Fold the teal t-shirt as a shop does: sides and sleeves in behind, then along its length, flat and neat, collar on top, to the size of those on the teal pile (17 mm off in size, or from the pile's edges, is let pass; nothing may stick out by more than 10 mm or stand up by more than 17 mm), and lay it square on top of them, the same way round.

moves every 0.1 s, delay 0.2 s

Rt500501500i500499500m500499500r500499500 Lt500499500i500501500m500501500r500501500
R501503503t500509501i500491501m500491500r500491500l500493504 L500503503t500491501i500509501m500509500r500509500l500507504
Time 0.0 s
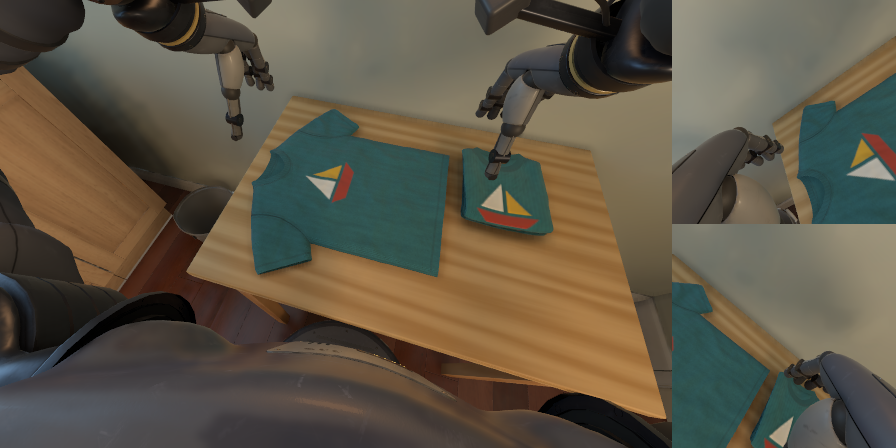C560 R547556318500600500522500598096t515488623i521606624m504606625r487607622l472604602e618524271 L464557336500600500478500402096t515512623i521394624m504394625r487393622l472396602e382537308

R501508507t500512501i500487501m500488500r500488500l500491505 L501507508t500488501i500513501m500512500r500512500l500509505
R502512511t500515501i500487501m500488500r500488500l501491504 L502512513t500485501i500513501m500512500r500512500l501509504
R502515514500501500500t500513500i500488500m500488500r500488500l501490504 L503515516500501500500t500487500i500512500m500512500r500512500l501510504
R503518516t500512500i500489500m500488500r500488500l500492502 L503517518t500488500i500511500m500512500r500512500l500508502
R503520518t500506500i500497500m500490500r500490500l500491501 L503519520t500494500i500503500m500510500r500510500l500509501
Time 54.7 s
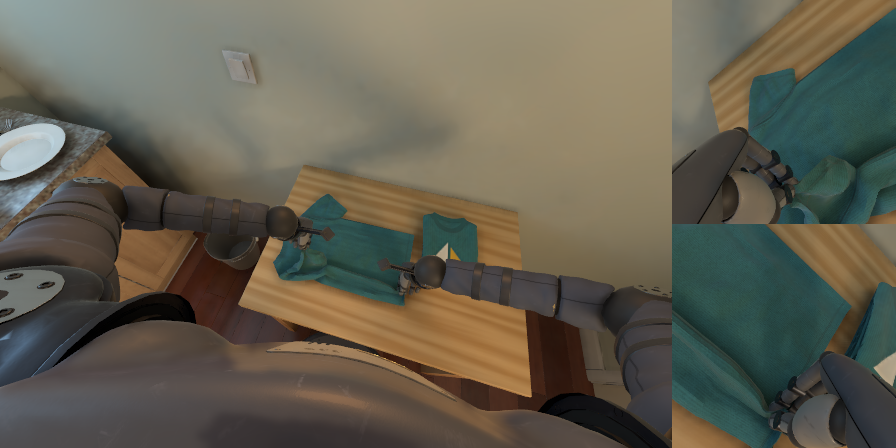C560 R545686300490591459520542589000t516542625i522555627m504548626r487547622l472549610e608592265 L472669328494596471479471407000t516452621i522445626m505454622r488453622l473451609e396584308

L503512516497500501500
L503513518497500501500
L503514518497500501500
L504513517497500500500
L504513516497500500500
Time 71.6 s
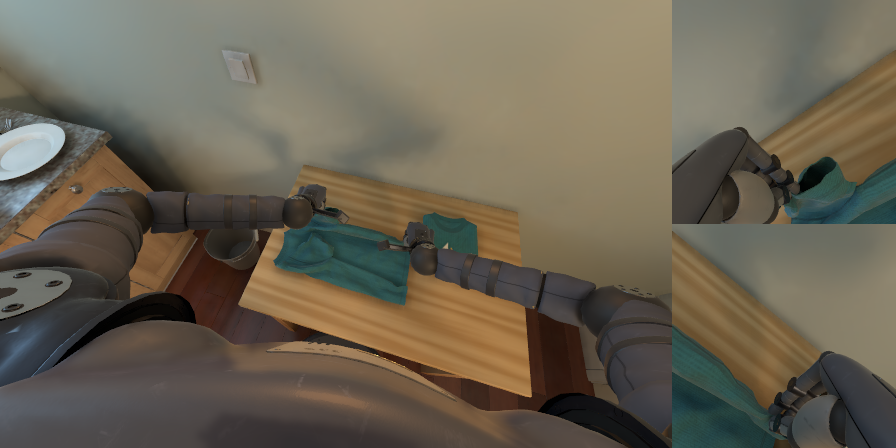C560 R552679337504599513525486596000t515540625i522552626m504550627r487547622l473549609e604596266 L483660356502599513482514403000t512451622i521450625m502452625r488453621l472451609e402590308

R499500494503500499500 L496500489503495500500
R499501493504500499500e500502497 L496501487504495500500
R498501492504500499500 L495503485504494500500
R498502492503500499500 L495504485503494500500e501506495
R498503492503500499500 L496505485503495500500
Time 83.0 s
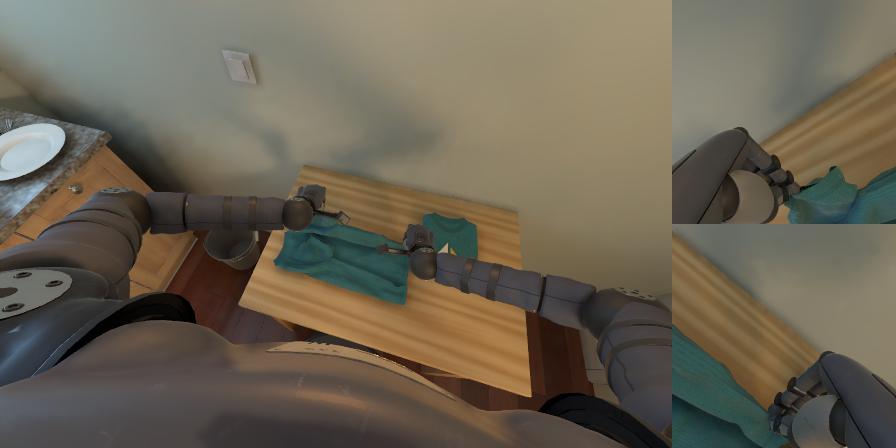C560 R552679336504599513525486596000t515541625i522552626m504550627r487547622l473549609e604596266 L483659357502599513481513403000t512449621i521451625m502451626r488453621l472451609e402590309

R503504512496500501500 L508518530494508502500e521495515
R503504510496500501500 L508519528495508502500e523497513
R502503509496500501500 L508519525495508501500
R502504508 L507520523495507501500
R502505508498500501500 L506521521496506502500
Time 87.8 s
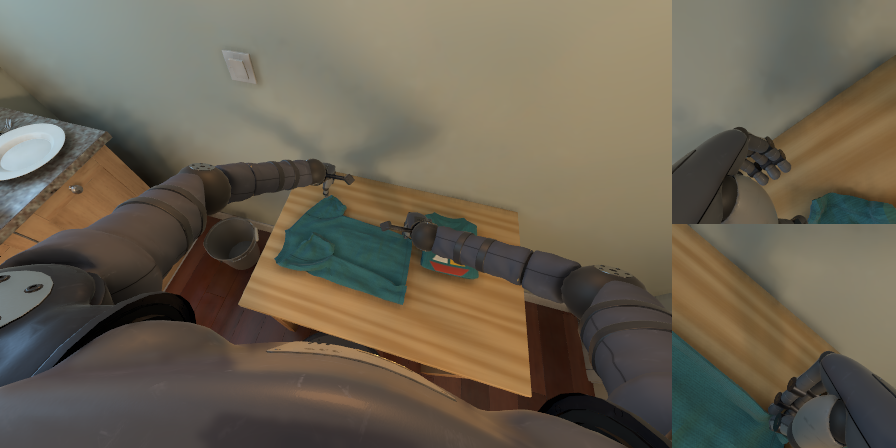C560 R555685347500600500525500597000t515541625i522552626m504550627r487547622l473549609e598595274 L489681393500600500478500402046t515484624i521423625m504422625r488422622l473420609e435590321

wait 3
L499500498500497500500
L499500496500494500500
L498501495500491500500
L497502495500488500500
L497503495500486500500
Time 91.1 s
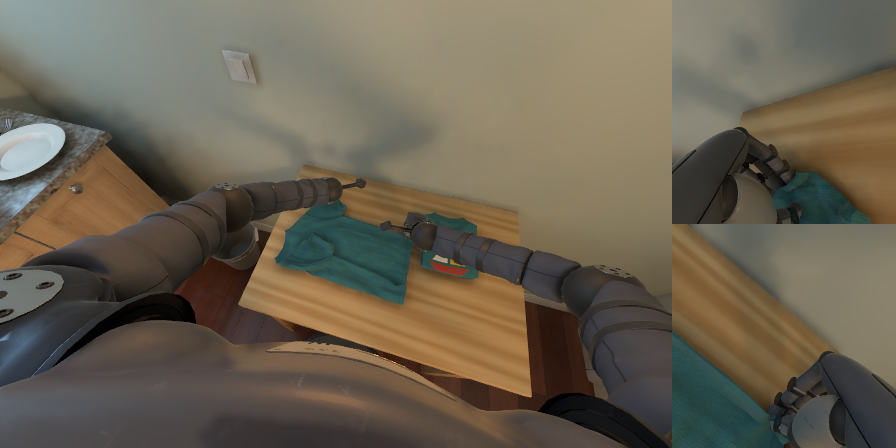C560 R555685347500600500525500597000t515541625i522552626m504550627r487547622l473549609e598595274 L488689386500600500527500404018t514470624i521439626m504436625r488440622l472435609e444597316

Lt501496500i500506500m500505500r500506500l500506500
Lt501496500i500506499m500505500r500506500l500506500
Lt501496500i500506499m500505500r500506499l500506500
L499502500t501495500i500505499m500505500r500505499l500506500
Lt501495500i500504499m500505500l500506500
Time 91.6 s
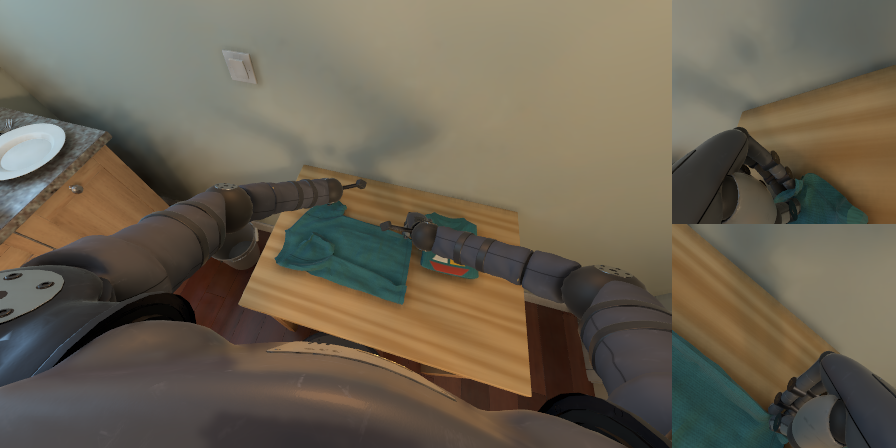C560 R555685347500600500525500597000t515541625i522552626m504550627r487547622l473549609e598595274 L488689385500600500527500404005t514466624i521448625m504444625r488449622l472444609e444597316

Lt501494500i500504499m500505500
Lt501498500m500505500
Lt501495499i499501500m500501500
Lt503479493i498509496m500505497
Lt505465484i498518492m500508495
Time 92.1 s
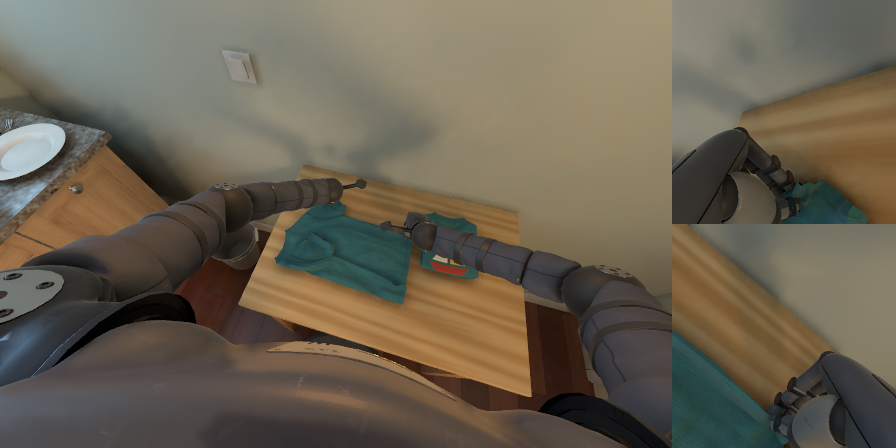C560 R555685347500600500525500597000t515541625i522552626m504550627r487547622l473549609e598595274 L488689385500600500527500404000t514465625i522450626m504450626r488453621l472451610e443597316

L499502500t507455475i498523488m501512493
L498498499500501500500i498523488
R500499500 L498493499500503500500
R500498499 L499489499500504500500i497525487
R499497499 L500486498500504500500t507457476
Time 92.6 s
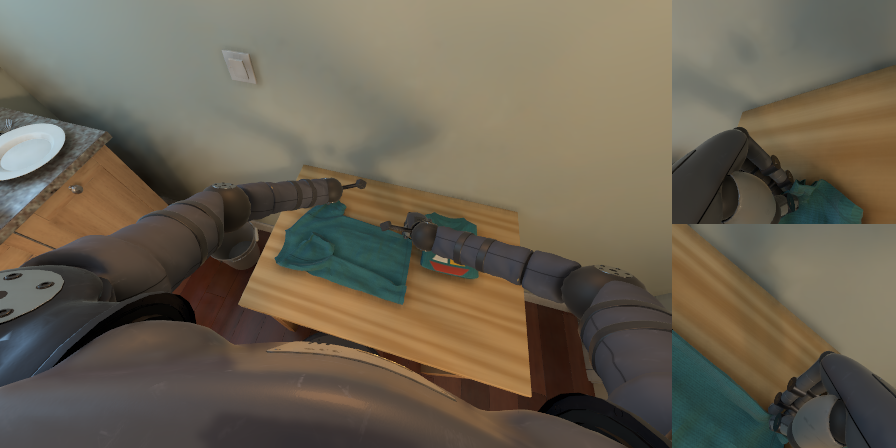C560 R555685347500600500525500597000t515541625i522552626m504550627r487547622l473549609e598595274 L488688385500600500526500403000t514461625i521449626m502451625r488453621l472451610e442597316

R499497498 L500484496500504500500i496525487m504512494
R500496498e502496502 L499483496500504500500
R500496497 L499482495501505500500m504514493
R499496496501500500500 L498480492501507500500
R499495494502500499500 L497478488502509500500e474487504
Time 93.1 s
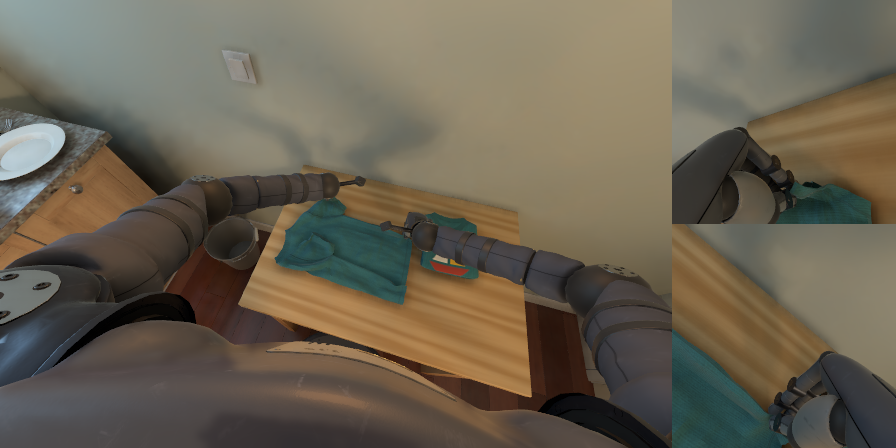C560 R554683346500600501525500597000t515541625i522552626m504550627r487547622l473549609e599594274 L488680383500600500518500402000t513458624i522450626m501449626r488453621l472451610e434594318

R498494493502500499500 L496477484502509500500m503515492
R498494492503500499500 L495478480503510500500
R498495490503500499500 L494481477503510500500
R498496489503500499500 L494482475503510500500
R498497488504500499500 L494484473503510500500
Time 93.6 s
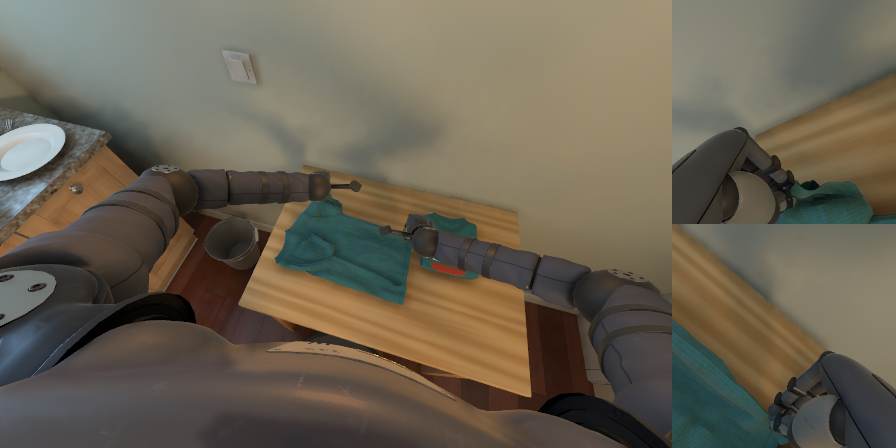C560 R554681343501600505525495597000t515541625i522552626m504550627r487547622l473549609e601594272 L486669375500600505501505400000t513458624i522450626m503448626r488453621l472451610e420588318

R497497487504500499500 L493488472503510500500e474492493
R497497487504500499500 L493491472504510499500i496525487e476493492
R497499487504500499500 L493495473504510499500
R497500488504500499500 L493499474504510499500
R497502488504500499500 L493502475504509499500
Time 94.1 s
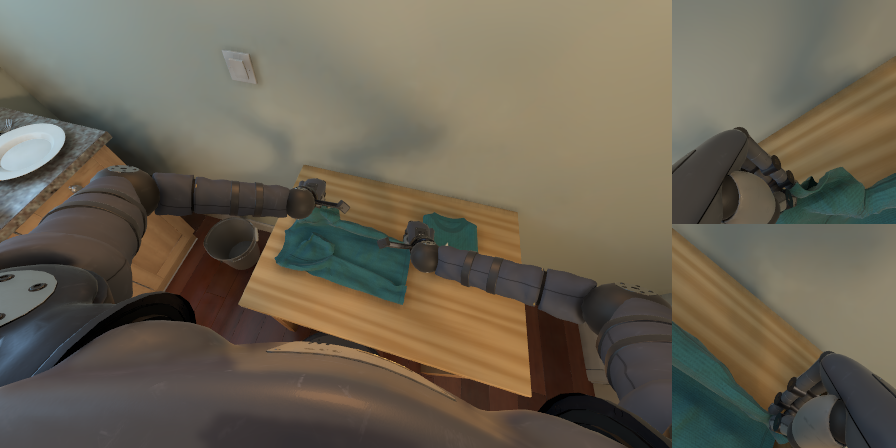C560 R553679337503599511525489596000t515541625i522552626m504550627r487547622l473549609e604595267 L483662363502599511485511402000t513458624i522450626m503448626r488453621l472451610e406584315

R498502489504500499500 L493503477504509499500
R498503489504500499500e501503494 L494504480504508499500
R499503490504500499500 L495505482503507499500
R498503492503500499500 L495506484503506499500
R499503494502500500500 L496506487502505499500
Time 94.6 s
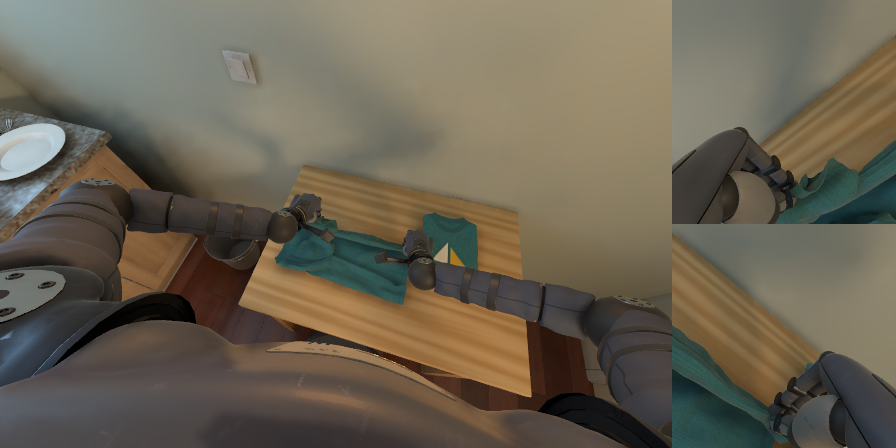C560 R551680331505598519525480595000t515541625i522552626m504550627r487547622l473549609e604598263 L479663349506598519468520407000t513458624i522450626m503448626r488453621l472451610e396585308

R499501496 L497503494501503499500
L499501499
hold
hold
hold
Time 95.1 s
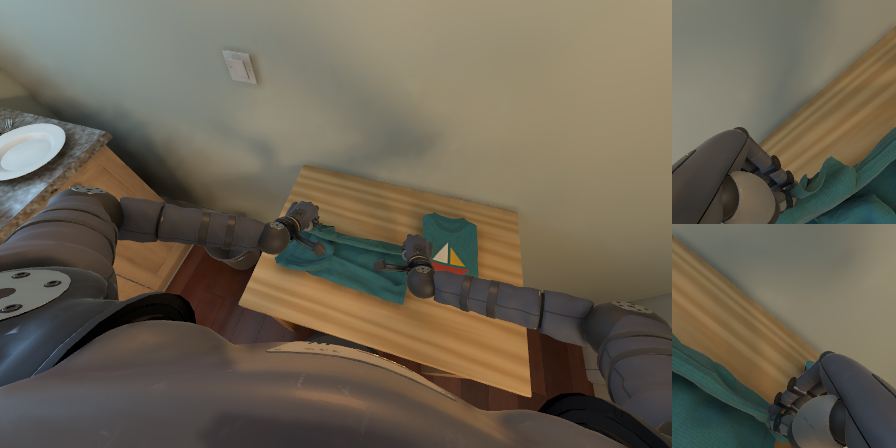C560 R551680329505598522525478594000t515541625i522552626m504550627r487547622l473549609e604599261 L478665345509597521463523410000t513458624i522450626m503448626r488453621l472451610e393586305

R500500500
hold
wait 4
R500501498502500499500 L499502496502501500500e499500500
R499501497504500499500 L498504492503502499500
R499502495505500499500 L497505489505503498500
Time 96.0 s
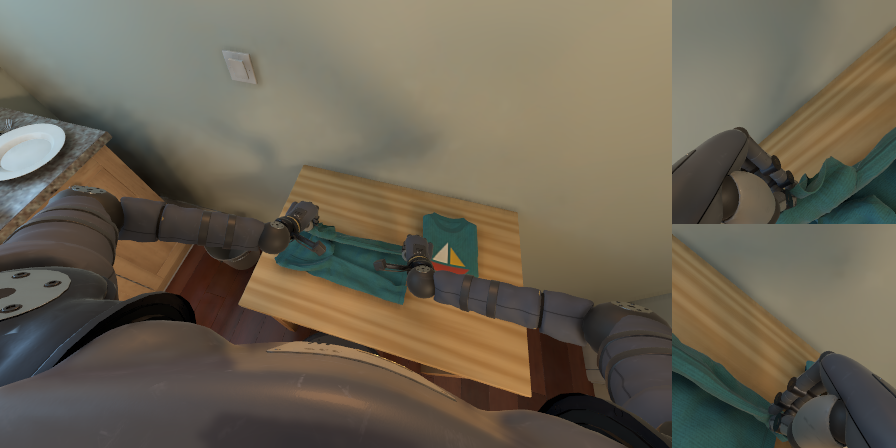C560 R551681329505598521525478594000t515541625i522552626m504550627r487547622l473549609e604599261 L478665345509597521463523410000t513458624i522450626m503448626r488453621l472451610e393586305

R499502494505500498500 L496506487506504497500
R499503493506500498500 L496508486506504496500
R498504493507500498500 L496509486507504496500
R498505493508500498500 L496510487508505496500
R499504493508500498500 L496511487508505496500
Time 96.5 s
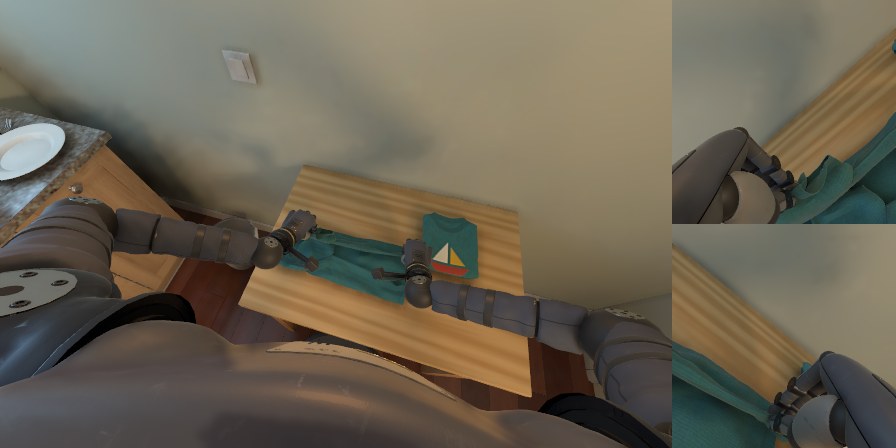C560 R551681327508595530524469592000t515541625i522552626m504550627r487547622l473549609e603602258 L477667340514595529459532415000t513458624i522450626m503448626r488453621l472451610e390588300

R499504494508500498500 L496512488507505496500
R498504494508500498500e493506497 L497512488507504496500
R498505495507500498500 L497512490507504496500
R499505495506500498500 L498512491507504496500
R499505495506500499500 L498512493506503496500
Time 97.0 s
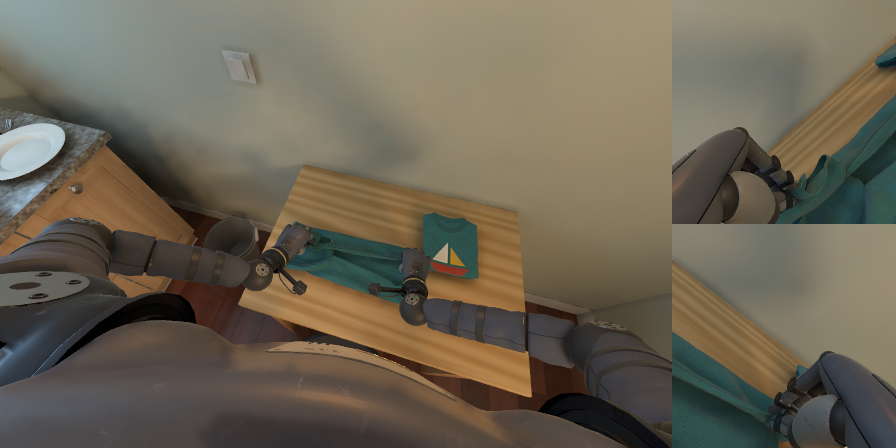C560 R550683324511589544522455586000t515541625i522552626m504550627r487547622l473549609e600606255 L475673334524589540455546424000t513458624i522450626m503448626r488453621l472451610e389593293

R499503496506500499500 L498510493505502496500
R499503496505500499500 L498509495504502497500
R500503497504500499500 L499507497503502498500
L500504498502501499500
hold
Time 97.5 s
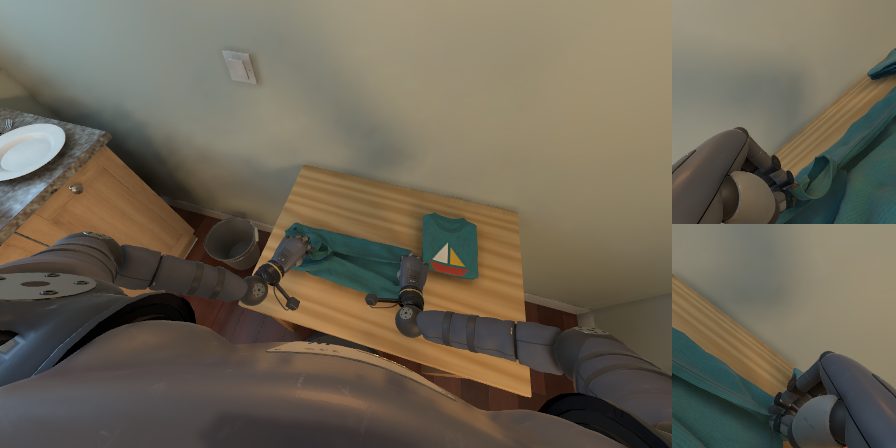C560 R549686322514584553521445581000t515541625i522552626m504550627r487547622l473549609e597610253 L474679330532582547454557432000t513458624i522450626m503448626r488453621l472451610e390597290

hold
L500500500
hold
L500501500
R499501498 L500502499
R498501496501500499500 L499504498501501499500
R498501494502500499500 L499505497502501499500
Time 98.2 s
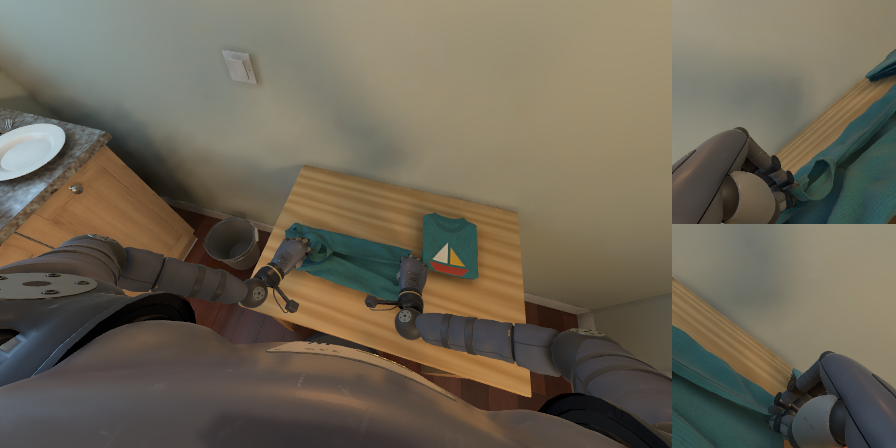C560 R549686321514583554521444580000t515541625i522552626m504550627r487547622l473549609e596610253 L474680330533581549454559433000t513458624i522450626m503448626r488453621l472451610e391598289

R498501494502500500500 L499506496502500499500
R498501495502500500500 L500506497e505504501
R498501496 L500504498501500499500
L500501500
hold
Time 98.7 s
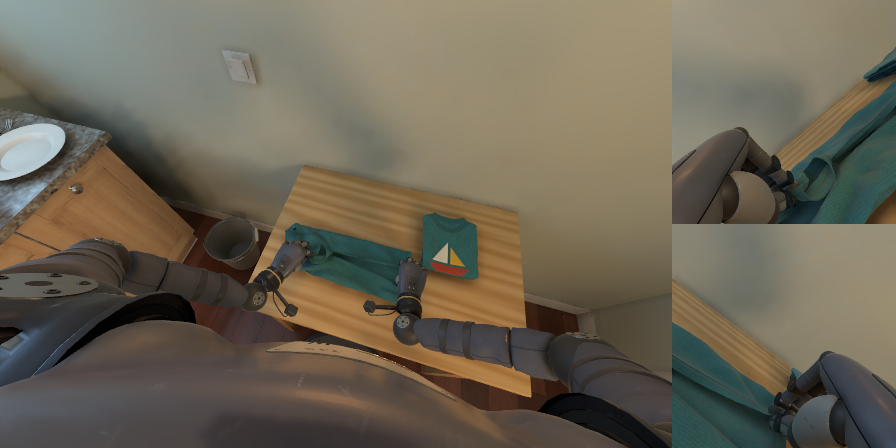C560 R548687319514581556520442579000t515541625i522552626m504550627r487547622l473549609e595611251 L474683328534579550455561435000t513458624i522450626m503448626r488453621l472451610e393600289

hold
R500500499 L499500499499500501500
R500500498499500500500t504530484i498485493m500493494r499505501l498505501 L499500498t506471484i498516492m502508495r499494501l499495501
R500499497498500500500t501503496i499505499m500511500r500513501l498517502 L499499498499500501500t503497496i499493500m501491499r499482502l498485501
R500498497498500501500t500481500i499519500m500519499r499522500l499523501 L499499497498500501500t502519500i500480500m501478500r499475500l499476500
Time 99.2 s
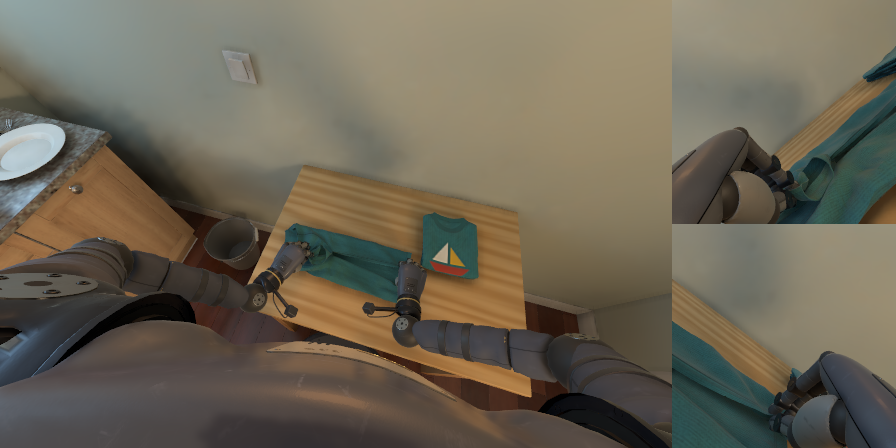C560 R548687318514581557520442579000t515541625i522552626m504550627r487547622l473549609e595612251 L474683328534579550455561435000t513458624i522450626m503448626r488453621l472451610e393600289

R499498497498500501500t500474501i497521500m501517499r500522499 L498499497498500501500t504524501i501476500m501483499r500480500l501481499
R499499497t500477502i498518500m501515499r501514499l501508499 L499499498t502523502i501481499m500487499r501489499l501490499
R499498497498500500500t500491501i498508500m500508500l501506499 L499499498499500501500t500509500i500493499l502494499
R500498496t500496500i499502499 L498498497498500501500t500502500i500499500m500498500
R500498497498500501500i500499500r500501500l501503499 L498498497498500501500t500499500
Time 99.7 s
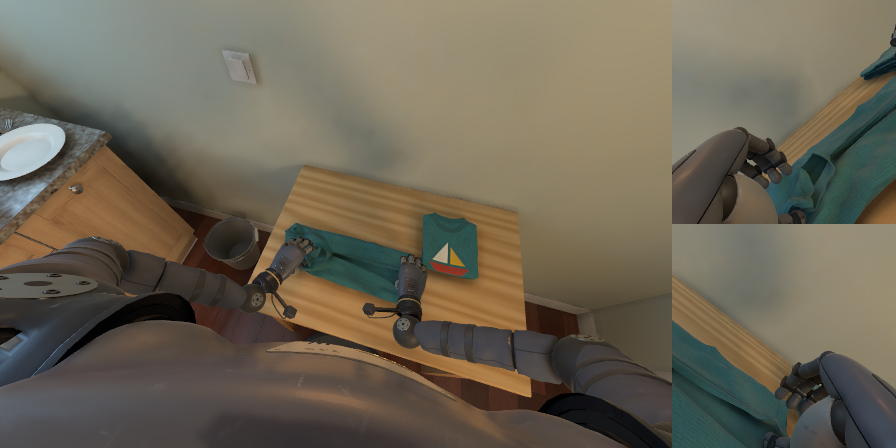C560 R547686317514583554521444580037t515521624i522574626m504573625r487574622l471573610e596611250 L473683327533581548454559433040t515481624i521425625m504427625r487426622l471426610e392599289

R499498496498500501500 L498498497498500501500
R499497497497500501500 L498497497497499502500
R499496496496499501500t500500501 L498496497496499503500
R499494496496498501500 L498495497495499504500
R500493496495498501500t500501500e509492503 L498495497495498504500
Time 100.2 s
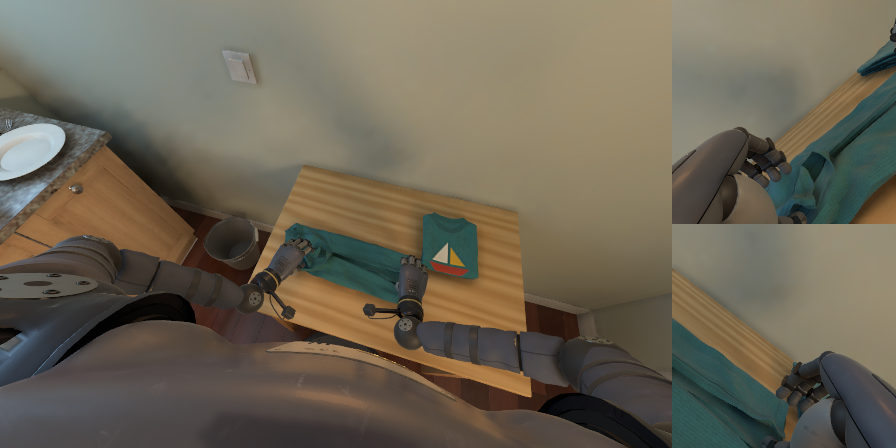C560 R547685315513586550522449583041t515519624i521574626m504575625r488575622l473577609e598610250 L472681325530584545453554430040t515481624i521425625m504426625r488425622l473423609e389598288

R500492497495499501500 L499494498495498503500
R500492499495498501500 L499493498494498503500
R500492500495497501500 L500492500493498504500
R500490500494495501500 L501492502492497505500
R501490500493495501500 L503491504492496505500
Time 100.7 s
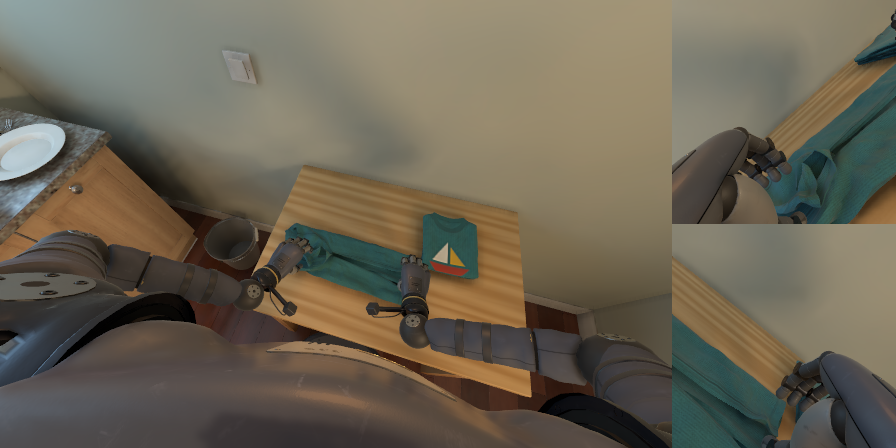C560 R547681313509590542519457588040t515519624i521574626m504575625r488575622l473577609e603606250 L471679323523590536452543424040t515481624i521425625m504426625r488425622l473423609e387594289

R501489501492494501500 L503491505492496505500
R500488501492494501500 L504490507492497505500
R500487501493494501500 L504489509491497505500
R500486501493495501500 L505488510491496504500e505490517
R500485501492495501500 L506488511491496504500
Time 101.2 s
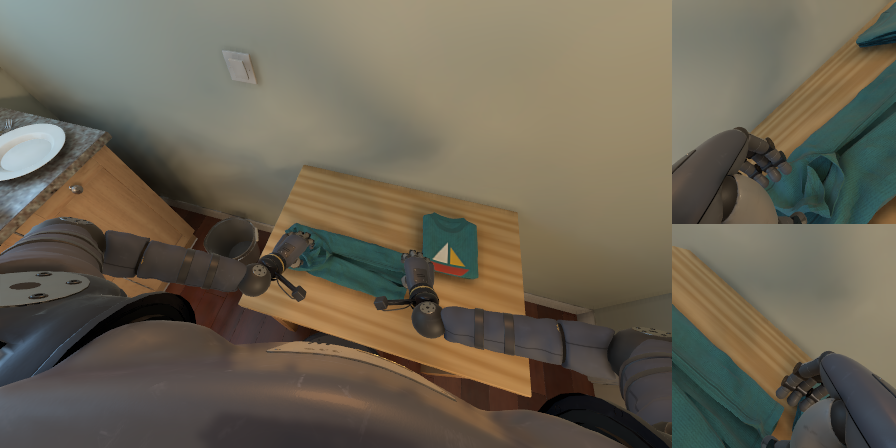C560 R547675312504595530510469595040t515519624i521574626m504575625r488575622l473577609e609599252 L472674325513596523454526415040t515481624i521425625m504426625r488425622l473423609e386590293

R499484501492494501500e511482508 L507488512491496505500
R500485500493494501500e510482508 L507488512492497505500
R500491500 L505492508495498503500
hold
hold
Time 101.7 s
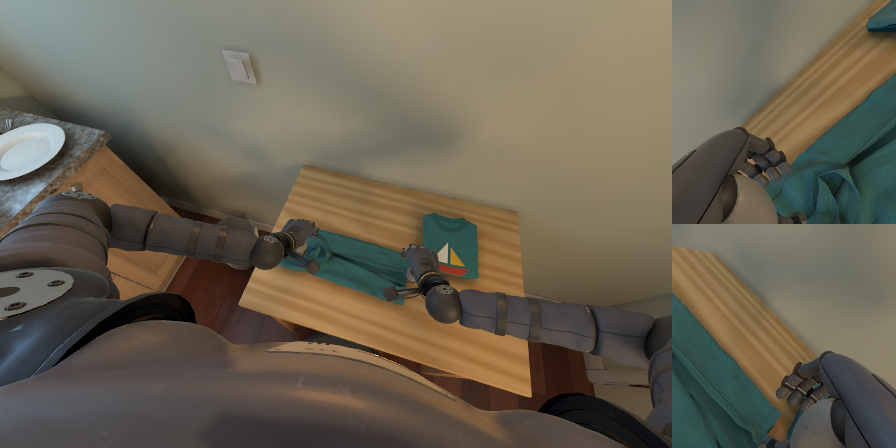C560 R546667312500598518501482598040t515519624i521574626m504575625r488575622l473577609e615590255 L475668331504600509458509410040t515481624i521425625m504426625r488425622l473423609e390585302

hold
hold
hold
Lt515495501i501489500m500495501r500499500
Lt540473493i502468497m500479503r499488501l499496500
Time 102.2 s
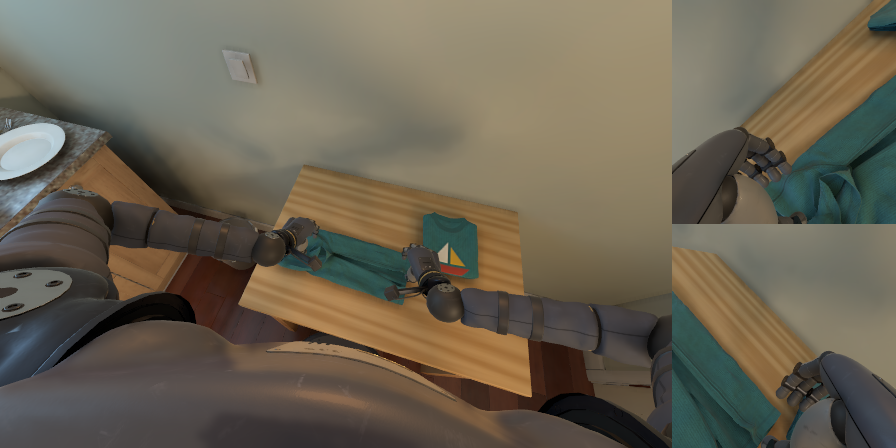C560 R546667312500598518501482598040t515519624i521574626m504575625r488575622l473577609e616590255 L475667331503600508459509409040t515481624i521425625m504426625r488425622l473423609e391585303

Lt550452477i504447483m500446495r498471500l495485497
Lt534439461i504451477m500434479r496444485l491472491
Lt500439455i503467477m500451476r496450480l490464481
Lt485461471m500477483r497466479l493472481
Lt486484490i501493493m500491492
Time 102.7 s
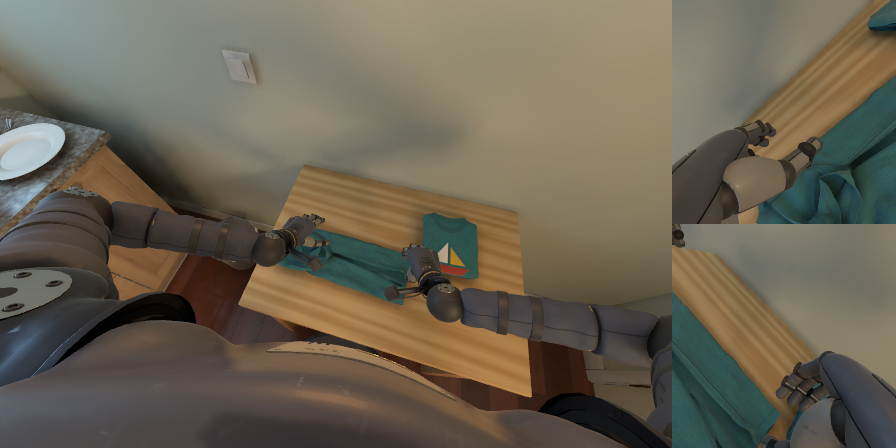C560 R546667312500598518501482598040t515519624i521574626m504575625r488575622l473577609e616590255 L475667331503600508459509409045t572424594i525367607m504361615r484378615l465400603e391585303

Lt493497500r500494494l499494493
L500501499t497499500
L501504498501499500500t498499500r500499498
L503508497502497499500
L504512496503496499500
